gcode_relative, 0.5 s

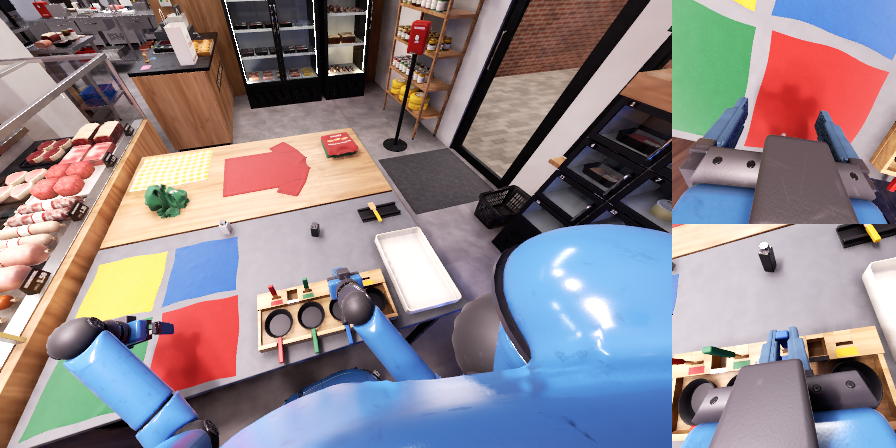R 426 -161 149, 76 -9 -65, -12 -99 -1, 15. L 451 412 118, 26 0 -97, 0 -100 0, 94. Base. Camera 102 -28 820, 60 -23 -77, -36 -93 0

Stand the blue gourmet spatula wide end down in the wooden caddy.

T1 G91 G1 X0.5 Y0.3 Z-12.0 A0.0 B0.0 C0.0 S0.0
